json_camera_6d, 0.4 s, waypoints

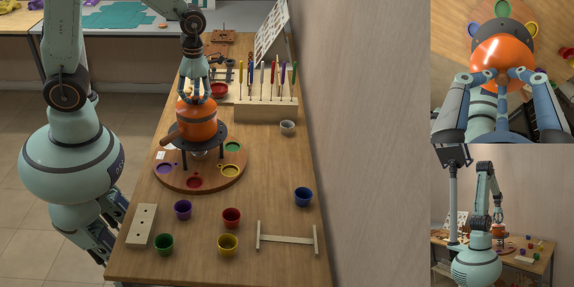R -62 -142 1192, 1 79 61, -9 61 -79, 22, tips 0 -18 146, 16 9 146, -17 10 146. Base. Camera 882, -3 -79 -62
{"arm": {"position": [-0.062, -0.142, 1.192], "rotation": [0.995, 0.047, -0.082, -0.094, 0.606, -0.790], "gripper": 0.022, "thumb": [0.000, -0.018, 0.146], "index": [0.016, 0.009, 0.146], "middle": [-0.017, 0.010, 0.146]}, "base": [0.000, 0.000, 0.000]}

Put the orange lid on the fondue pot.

{"arm": {"position": [-0.062, -0.132, 1.196], "rotation": [0.996, 0.051, -0.079, -0.094, 0.611, -0.786], "gripper": 0.007, "thumb": [0.000, 0.000, 0.136], "index": [-0.008, -0.003, 0.130], "middle": [0.007, -0.005, 0.130]}, "base": [0.000, 0.000, 0.000]}
